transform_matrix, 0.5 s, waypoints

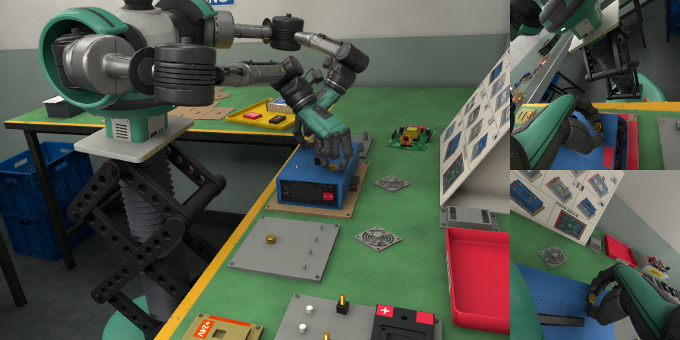R 494 -28 89, 1 -1 -100, 94 -34 1, 22, tips 15 28 124, 24 66 126, 6 64 126, -10 40 66, -22 39 59. L 416 110 87, 0 1 -100, 81 58 1, 22, tips 15 -29 125, 24 -67 126, 6 -65 125, -10 -40 66, -22 -39 59. Base. Camera 670 -931 492, -34 85 -41, 94 34 -8
right matrix: 0.338 0.941 0.008 0.494 0.941 -0.338 -0.008 -0.028 -0.004 0.010 -1.000 0.089; gripper: 0.022; thumb: 0.015 0.028 0.124; index: 0.024 0.066 0.126; middle: 0.006 0.064 0.126; ring: -0.010 0.040 0.066; little: -0.022 0.039 0.059
left matrix: -0.581 0.814 0.004 0.416 0.814 0.580 0.008 0.110 0.004 0.008 -1.000 0.087; gripper: 0.022; thumb: 0.015 -0.029 0.125; index: 0.024 -0.067 0.126; middle: 0.006 -0.065 0.125; ring: -0.010 -0.040 0.066; little: -0.022 -0.039 0.059
base: 0.000 0.000 0.000

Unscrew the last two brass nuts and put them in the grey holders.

right matrix: -0.078 0.997 -0.002 0.495 0.997 0.078 -0.005 -0.028 -0.005 -0.002 -1.000 0.089; gripper: 0.000; thumb: 0.015 0.034 0.124; index: 0.024 0.055 0.126; middle: 0.006 0.059 0.125; ring: -0.010 0.040 0.065; little: -0.021 0.039 0.059
left matrix: -0.867 0.498 0.006 0.416 0.498 0.867 0.010 0.111 0.000 0.011 -1.000 0.087; gripper: 0.000; thumb: 0.016 -0.038 0.123; index: 0.024 -0.058 0.126; middle: 0.006 -0.058 0.125; ring: -0.010 -0.041 0.066
